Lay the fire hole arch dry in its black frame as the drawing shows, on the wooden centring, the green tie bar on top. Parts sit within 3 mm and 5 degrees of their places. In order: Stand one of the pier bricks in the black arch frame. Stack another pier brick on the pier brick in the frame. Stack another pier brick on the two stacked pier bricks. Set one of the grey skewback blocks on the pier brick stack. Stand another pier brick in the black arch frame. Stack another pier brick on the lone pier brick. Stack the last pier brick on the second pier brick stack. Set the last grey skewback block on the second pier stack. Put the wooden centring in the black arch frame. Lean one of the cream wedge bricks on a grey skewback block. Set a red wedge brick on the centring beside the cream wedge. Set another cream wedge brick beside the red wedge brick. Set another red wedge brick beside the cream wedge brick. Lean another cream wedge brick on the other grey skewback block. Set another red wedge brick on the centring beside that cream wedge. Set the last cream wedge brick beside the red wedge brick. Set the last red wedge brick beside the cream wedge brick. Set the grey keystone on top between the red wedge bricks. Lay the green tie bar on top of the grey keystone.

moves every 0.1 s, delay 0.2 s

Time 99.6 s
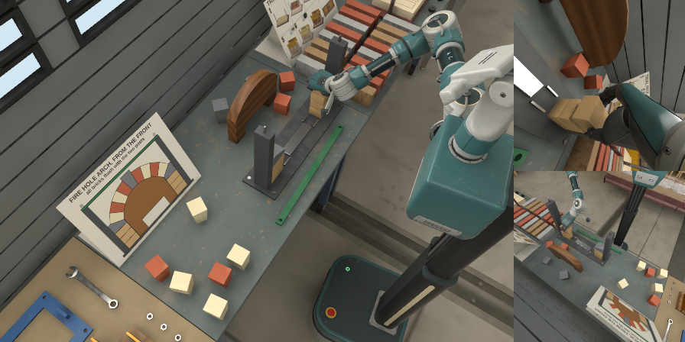C559 R556803520530585544418500557050t516514624i524579625m506579625r490542556l478542551e631717499

R505508506e503503499
R504507505500499501500e502501500
R503505503
R502503502
R501502500t501539488r500501499l500500499
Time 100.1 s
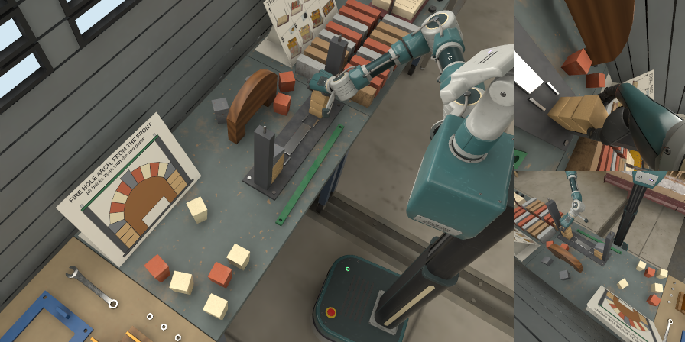C559 R557807523529585543417500556050t516514625i524579625m506579625r490542556l478542551e631718499

R502501500
hold
R502500500
hold
hold
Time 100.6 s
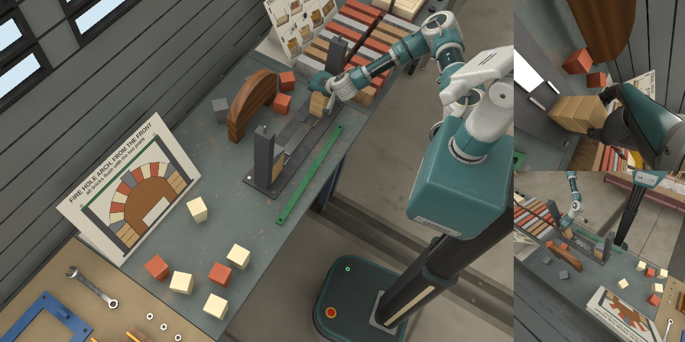C559 R557808524529586543417500556050t516514624i524579625m506579625r490543555l478542550e631718499

R501498499
hold
hold
R501499499
R501498498
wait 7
Rt500532492i498484497m500483495
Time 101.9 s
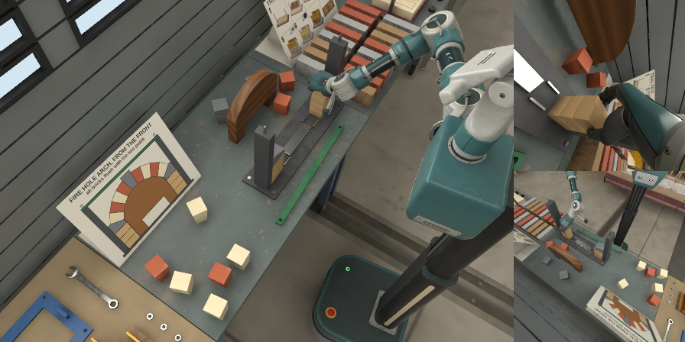C559 R557808523529585543417500556050t516514624i524579625m507579625r490543555l478542550e631718499

Rt500512499i499494500m500493499
Rt500499500i500501500m500501500
Rt500499500i500501500
R500499498t500499500i500502500m500502500
Rt499498500i500502500m500502500
Rt499495500i500505500m500505500r500499501l500500501
Rt499491500i500510500m500509500r500498504l501499503
Ri500508500r500497505l501497504
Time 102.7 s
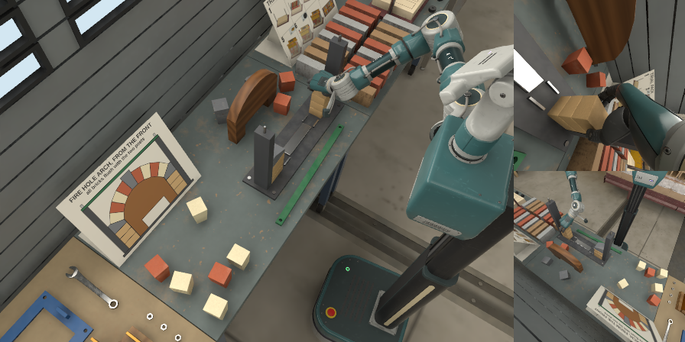C559 R557808523529585543417500556056t516511625i524582626m507582626r490543555l478542550e631718499

Rt500496500i500503500m499504500r500499506l500499504
Rr500499504l500499503
Rt500501500
Rr500500502l501500502
Rr500500502
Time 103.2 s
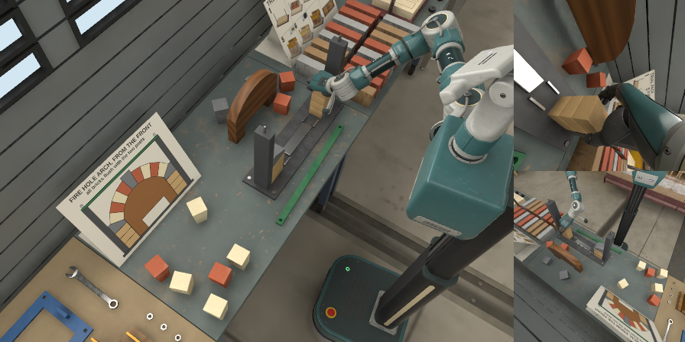C559 R557808523529585543417500555071t515503625i524589626m506590626r490540563l478539556e631718499

Rl501500502
Rr500500502l500500502
R500495498
R497487496l500500502
R491477490
R481469482
R472466474499501500500
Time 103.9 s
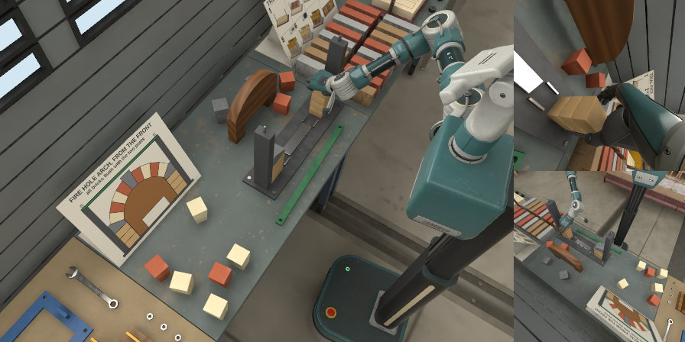C559 R556805523528586543417500555071t515504625i524589626m506590626r490540565l479539559e632717499

R465467468496501502500
R461471465493502504500e472496501
R460475464491502506500e470496500
R459478464489503508500e470497499
R458482464488503509500e471499498
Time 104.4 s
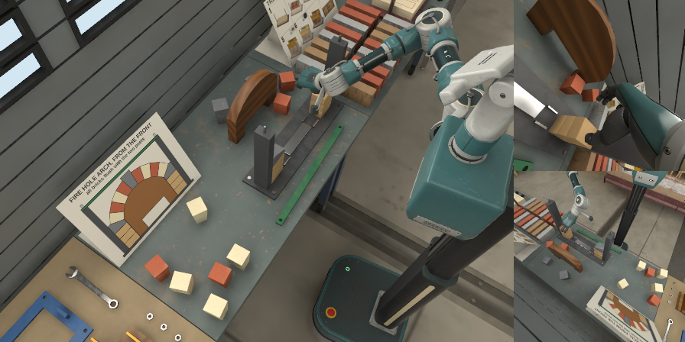C559 R540790508526589537418500557071t515504625i524589626m506590626r490540566l479539560e620715500

R458485464489503508500e468502496
R459489464491502507500e465502494
R467493470493501505500
R482496483
hold
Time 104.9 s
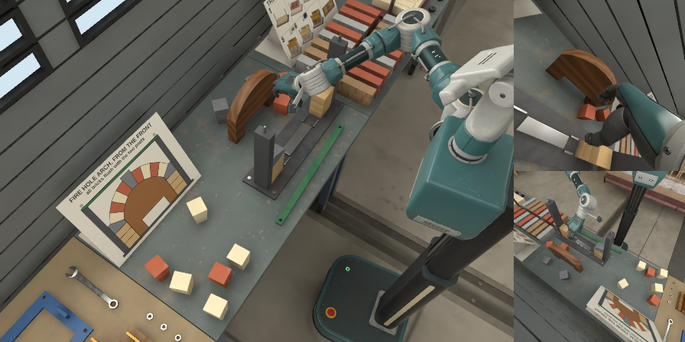C559 R518782490515597519420500560071t515504625i524589626m506590626r490540566l479539560e604715498

hold
hold
hold
B500499500
B501496500
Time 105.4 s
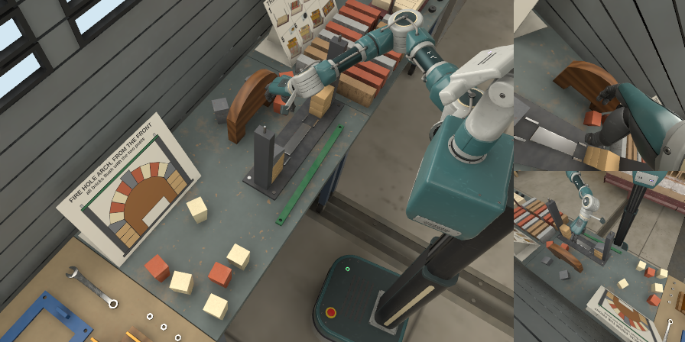C559 R516782488513598517420500560071t515504625i524589626m506590626r490540566l479539560e603715498

B502490500
B503484500
B503478500
B504473500
B505468500
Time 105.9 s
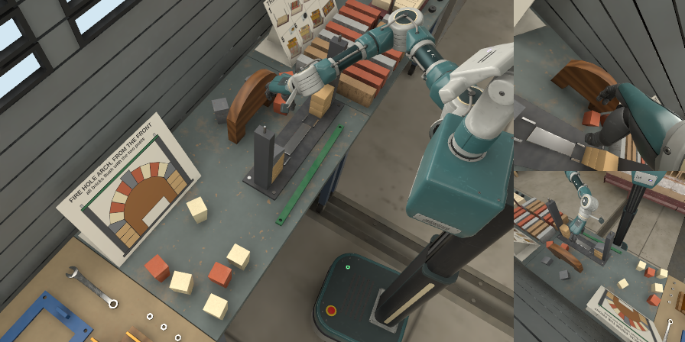C559 R517782492513598517420500560071t515504625i524589626m506590626r490540566l479539560e605715503

B506464500
B507460500
B507457500
B508453501
B508450501
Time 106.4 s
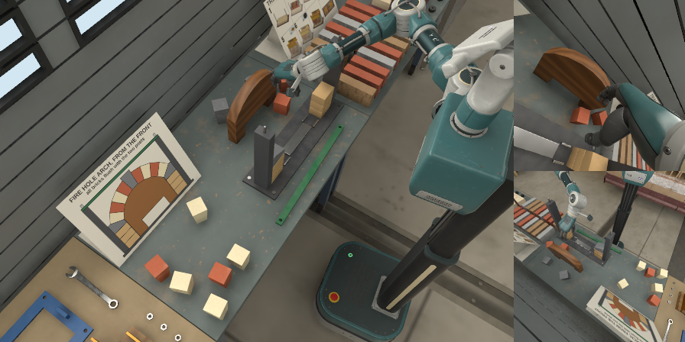C559 R522782509513598517420500560071t515504625i524589626m506590626r490540566l479539560e610715521

B509448500
B508447500
B509446500
B509446501
B509446502
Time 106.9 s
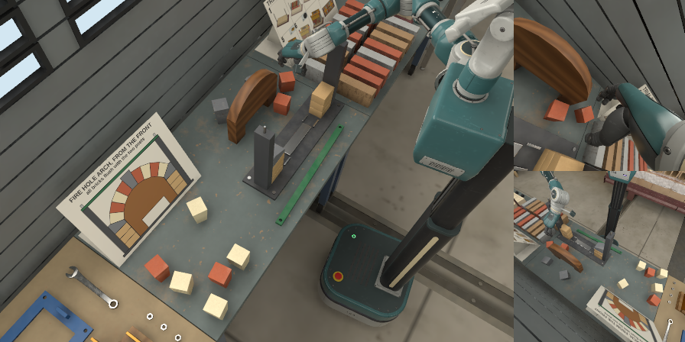C559 R529782534513598517420500560071t515504625i524589626m506590626r490540566l479539560e618715546

B508444506
R519499507499501502500 B505443505
B502444501
R500513525 B506451497
B510456498
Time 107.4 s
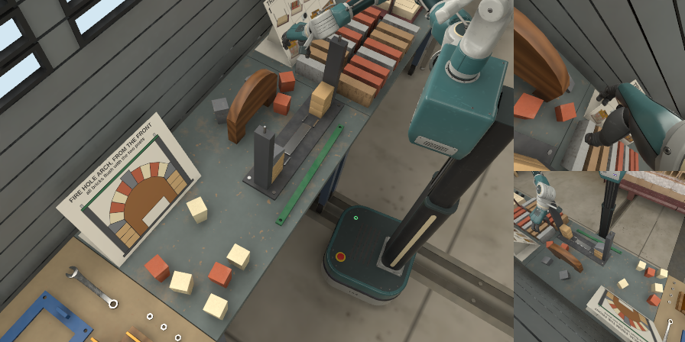C559 R538779554512598519420498560071t515504625i524589626m506590626r490540566l479539560e632715573

B512463501
B509470499
B505475497
B504476500
B503477503
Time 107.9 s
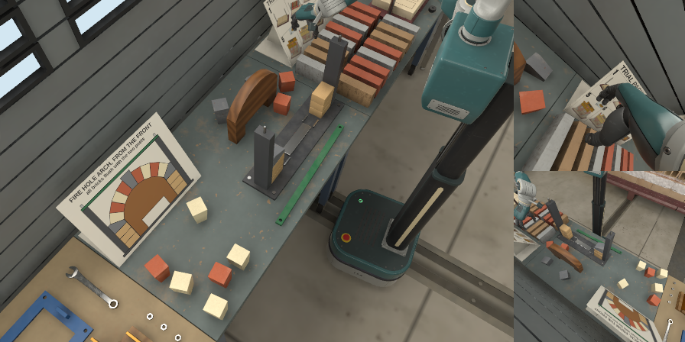C559 R542781578513598517421500561071t515504625i524589626m506590626r490540566l479539560e632715591

B502482502
B501489499
hold
R501497490
hold
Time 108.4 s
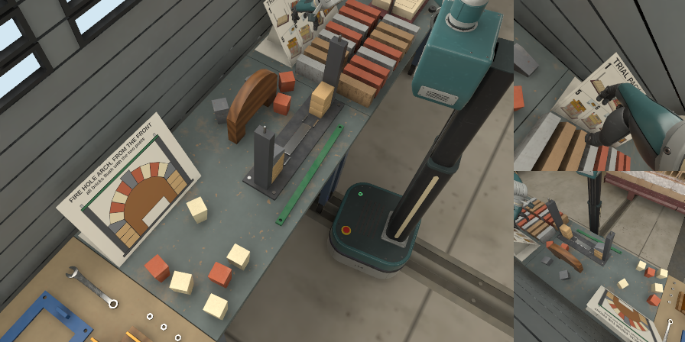C559 R544782588513598516420500561071t515504625i524589626m506590626r490540566l479539560e638714599

hold
hold
hold
hold
hold
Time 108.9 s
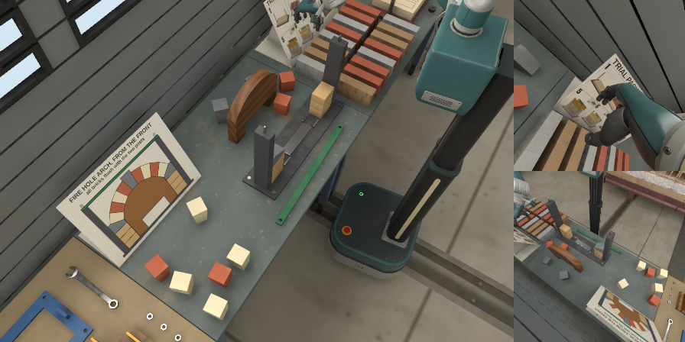C559 R545782587513598517420500561071t515504625i524589626m506590626r490540566l479539560e639715599

hold
hold
R487506491
R471512480499500501500
R461519470497498502500
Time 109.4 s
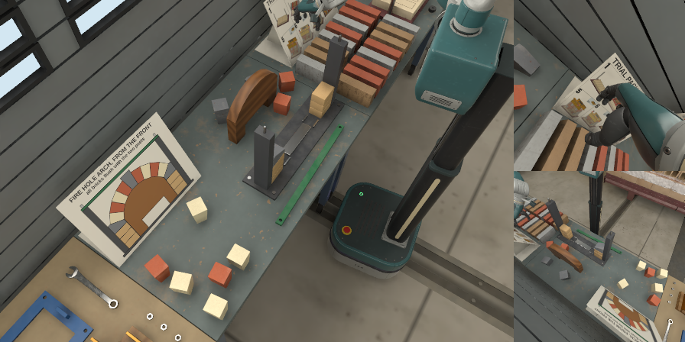C559 R544782587513598517421500561071t515504625i524589626m506590626r490540566l479539560e637715598

R462524468494496504500e444517478
R463528471492495506500e449519476
R462530477491495508500e452522474
R459531483490495508500e453524471
R457532486490495507500
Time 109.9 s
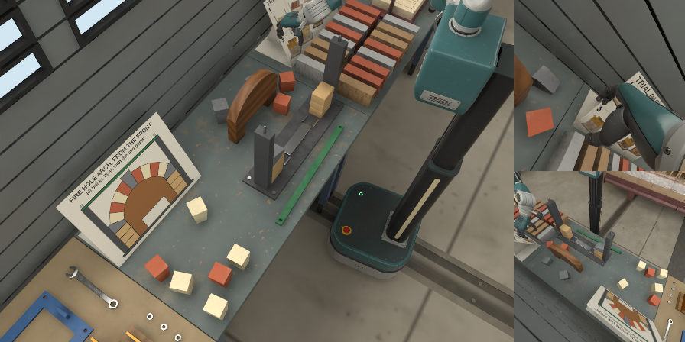C559 R524793572507599509418501557071t515504625i524589626m506590626r490540566l479539560e618723591

R456532488490495507500
R458533489490494507500
R467532492492495506500
R479529495494497505500
R491518498
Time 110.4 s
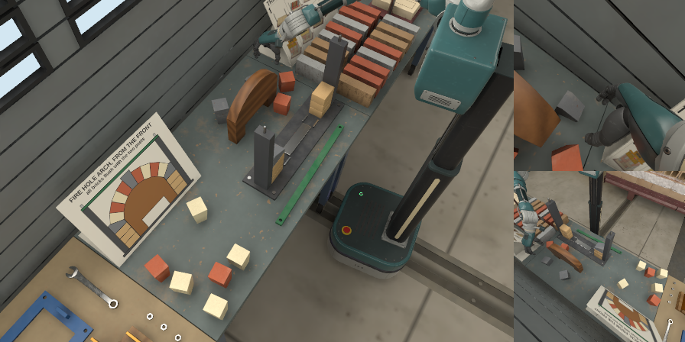C559 R501809564496600491413501549071t515504625i524589626m506590626r490540566l479539560e605734580

R499507501
R503500502500500501500
hold
hold
R502512501
